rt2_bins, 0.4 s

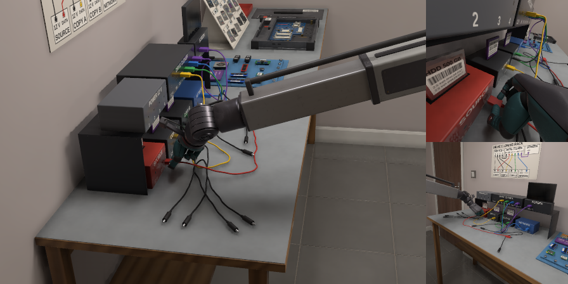R 854 198 24, 43 19 -88, 31 -95 -5, 0, tips 19 36 104, 18 63 104, 7 32 69, -8 28 63, -17 31 56. Base. Camera 179 1363 777, 38 -80 -46, -91 -41 -4

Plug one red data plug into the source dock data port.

0 130 129 128 128 128 128 255 128 132 126 129 124 125 128 128 128 128 128 128 128 128 128 128 128 128
